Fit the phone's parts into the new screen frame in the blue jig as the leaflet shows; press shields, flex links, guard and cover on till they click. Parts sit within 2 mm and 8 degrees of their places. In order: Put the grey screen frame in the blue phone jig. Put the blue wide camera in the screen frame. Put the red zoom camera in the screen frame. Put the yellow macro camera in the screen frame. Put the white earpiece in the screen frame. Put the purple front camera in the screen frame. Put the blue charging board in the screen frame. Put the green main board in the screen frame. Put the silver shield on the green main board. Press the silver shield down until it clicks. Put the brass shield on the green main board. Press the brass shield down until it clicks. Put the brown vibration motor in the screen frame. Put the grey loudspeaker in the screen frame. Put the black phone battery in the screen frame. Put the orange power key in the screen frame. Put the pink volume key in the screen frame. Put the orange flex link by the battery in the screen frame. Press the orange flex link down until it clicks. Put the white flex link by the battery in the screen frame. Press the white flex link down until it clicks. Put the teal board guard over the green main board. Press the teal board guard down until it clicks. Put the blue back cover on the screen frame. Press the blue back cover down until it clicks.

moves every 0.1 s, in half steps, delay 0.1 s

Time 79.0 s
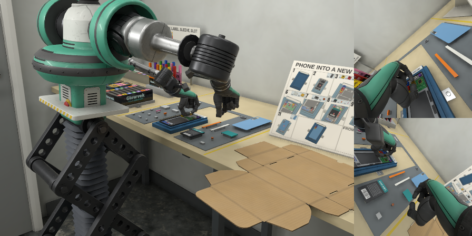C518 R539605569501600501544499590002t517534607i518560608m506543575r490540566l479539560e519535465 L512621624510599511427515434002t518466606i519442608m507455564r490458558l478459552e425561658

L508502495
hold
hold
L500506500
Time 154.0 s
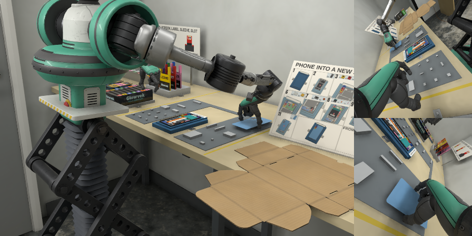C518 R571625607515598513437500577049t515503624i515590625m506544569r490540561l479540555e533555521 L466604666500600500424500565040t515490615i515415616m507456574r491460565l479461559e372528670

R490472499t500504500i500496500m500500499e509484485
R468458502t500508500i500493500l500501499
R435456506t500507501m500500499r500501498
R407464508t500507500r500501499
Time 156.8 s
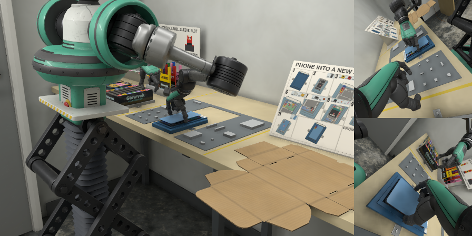C518 R500620614518597514437501577051t515502624i515591625m506544572r490540564l478539558e533556512 L466604666500600500424500565040t515490615i515415616m507456574r491460565l479461559e372528670

Rt500498500i500502500
R500500500t500498500i500503500
Rt500497500i500503500
Rt500496500i500504500m500500501r500500501l500500501
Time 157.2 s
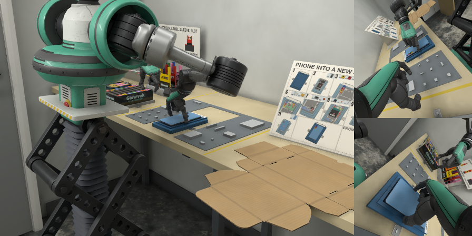C518 R500620614518597514437501577053t515500624i515593625m506544572r490540564l478539558e533556512 L466604666500600500424500565040t515490615i515415616m507456574r491460565l479461559e372528670

hold
Rm500500501r500500501
Rt501500500m500500501r500500501l501500501
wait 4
R500492500
R500484500t500505500i500496500
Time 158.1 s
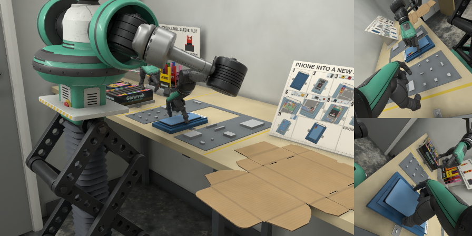C518 R500620614518597514437501577059t515497624i515597625m506544574r490540566l479539559e533556512 L466604666500600500424500565040t515490615i515415616m507456574r491460565l479461559e372528670

R500484504500500504500t500508498i500491497
R498488508498500506500t500512493i500488491
R495494512498500508500t500514484i500487484
R495496512497498510500t501511485i501490485
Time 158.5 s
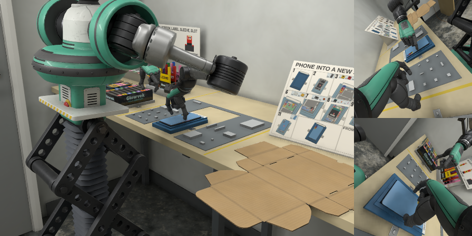C518 R499618616516598514437500577041t516508620i515585619m506544574r490540566l479539559e534555513 L466604666500600500424500565040t515490615i515415616m507456574r491460565l479461559e372528670

R497500512497498512500t499504492i500497493
R497502512497500512500i500501500
R495504512497500512500t500503499i500498500m500500499r500500499l500500499
R495504512497500512500t500501499i500499499m500500501r499500500l500501500
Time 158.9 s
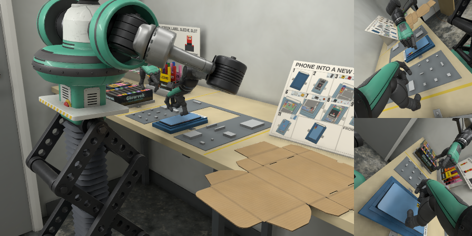C518 R498618618508599512436496577032t515515609i516579610m506544574r490540566l479539559e533556516 L466604666500600500424500565040t515490615i515415616m507456574r491460565l479461559e372528670

R497504512495500512500t500503499i500497498m500500499r500500499l500500499
R497506512495500510500t500503500i500496499m500500497r500500497l500500497
R497506512497498510500t501505498i501495498l501500497
R495504510497498512500t501499499i500502500m500500502r500500502l500500502
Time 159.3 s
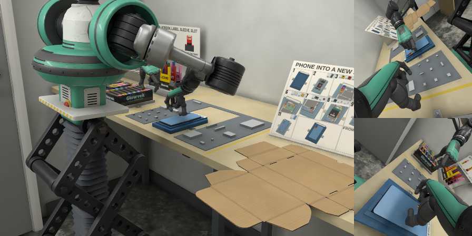C518 R497619620500600509437493577026t515519608i516575608m506544572r490540564l479539557e533557519 L466604666500600500424500565040t515490615i515415616m507456574r491460565l479461559e372528670

R498504508497500510500r500500502l500500502
R498506506498500508500r500500502
R498510504i500501500r500500501l500500501
R500512502
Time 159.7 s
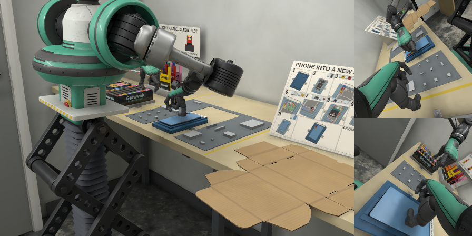C518 R496621622493600507436490577028t517517607i516578608m506544574r490540565l479539559e532559521 L466604666500600500424500565040t515490615i515415616m507456574r491460565l479461559e372528670

R500512500
R500510500
R500512500
R500516498
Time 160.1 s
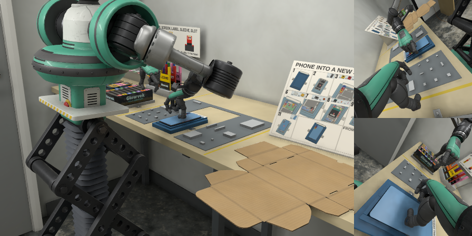C518 R496622622493600507437490577029t517517607i516577608m506544575r490540566l478539560e531560521 L466604666500600500424500565040t515490615i515415616m507456574r491460565l479461559e372528670

R500524498t499499500
R500532498
R500532500
hold
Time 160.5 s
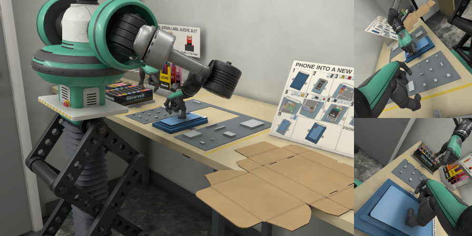C518 R496623622494600507437491577028t516518606i516577608m506544575r490540566l478539560e531560522 L465604665501600501424500565040t515490615i515415616m507456574r491460565l479461559e372528670

R500530500
Rt499498501
R500526498t499497501
R500512498
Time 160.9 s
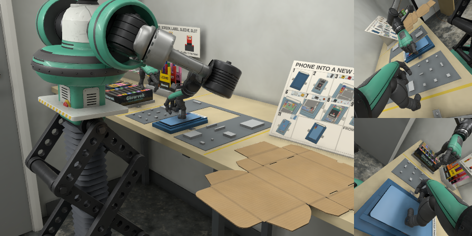C518 R496623622495600507437492577028t516518606i516577608m506544575r490540566l478539560e531560522 L465604665501600501424500565040t515490615i515415616m507456574r491460565l479461559e372528670

R502490498t499494503i499502502
R509458489502504504500t498487511i499508510e511478479
R514426473500510502500t498483516i499508515e520460461
R523420451498514500500t500491513e520454441
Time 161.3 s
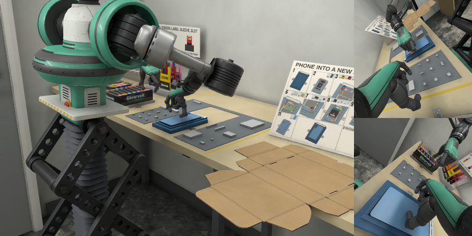C518 R497618621494600506438491578040t515509614i515583615m506544575r490540566l478539560e532558521 L466604666500600500424500565040t515490615i515415616m507456574r491460565l479461559e372529670

R530432434498516500500t501499505i500504506e515458427
R539446424496516500500t501503501
R541458418496516498500
R543464417494516498500
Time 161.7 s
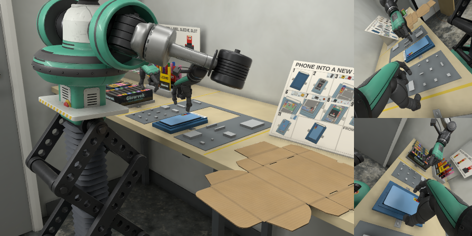C518 R504605607496600505447493585047t515504623i515589624m506544575r490540566l478539560e535549506 L466604666500600500424500565040t515490615i515415616m507456574r491460565l479461559e372529670

R546472413494516498500
R546476411494516500500
R546482411496516500500
R546488413496516498500
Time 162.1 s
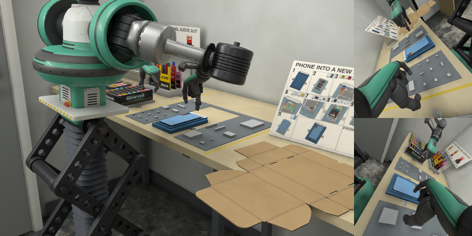C518 R513599589498600503457497590047t515504623i515589624m506544575r490540566l478539560e532542487 L466604666501600500424500565040t515490615i515415616m507456574r491460565l479461559e372529670

R543494417494514498500
R534500432494512498500
R525504451496508500500
R514504475498504500500
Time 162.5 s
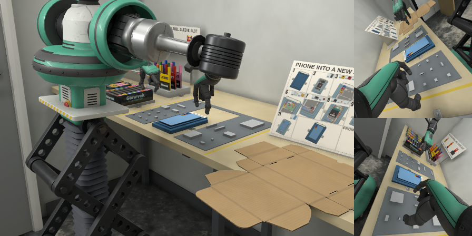C518 R522598574500600500466500594047t515504623i515589624m506544575r490540566l478539560e525535471 L466604666501600500424500565040t515490615i515415616m507456574r491460565l479461559e372529670

hold
R500500500
hold
hold
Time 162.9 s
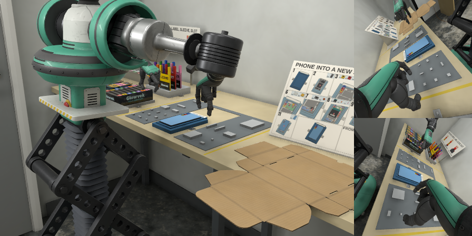C518 R523598572500600500467500594047t515504623i515589624m506544575r490540566l478539560e523534469 L466604666500600500424500565040t515490615i515415616m507456574r491460565l479461559e372529670

hold
hold
hold
hold
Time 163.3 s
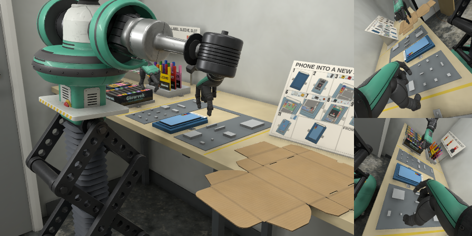C518 R523598572500600500467500594047t515504623i515589624m506544575r490540566l478539560e523534469 L466604666500600500424500565040t515490615i515415616m507456574r491460565l479461559e372529670

hold
hold
hold
hold
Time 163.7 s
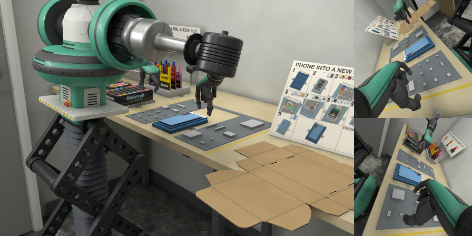C518 R523598572500600500467500594047t515504623i515589624m506544575r490540566l478539560e523534469 L466604666500600500424500565040t515490615i515415616m507456574r491460565l479461559e372529670

done
